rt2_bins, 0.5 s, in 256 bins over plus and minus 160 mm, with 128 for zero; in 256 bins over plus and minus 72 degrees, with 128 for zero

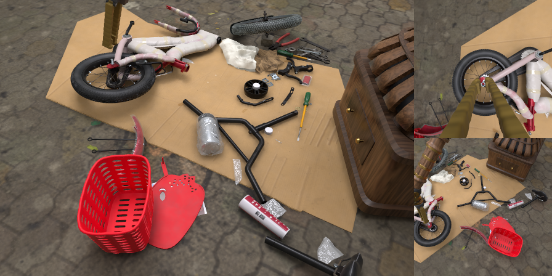R 1217 -343 257, 28 2 -96, -26 -96 -10, 13. Camera 759 865 1033, 3 -67 -74, -100 -6 1

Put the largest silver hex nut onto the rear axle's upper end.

0 130 128 95 128 127 127 236
